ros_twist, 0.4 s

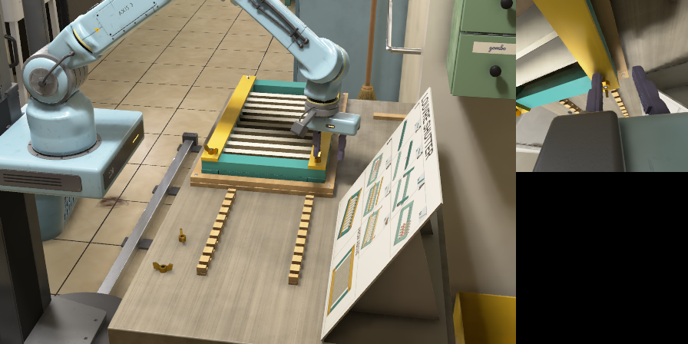R 654 -69 76, 0 -1 -100, 98 -18 0, 39. Base. Camera 752 -1459 773, -14 87 -47, 99 16 0

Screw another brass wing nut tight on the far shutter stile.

twist: {linear: {x: -0.014, y: -0.014, z: -0.001}, angular: {x: 0.00, y: 0.00, z: 0.00}}
gripper: {position: 0.022}
cmd_vel: {linear: {x: 0.000, y: 0.000}, angular: {z: 0.000}}
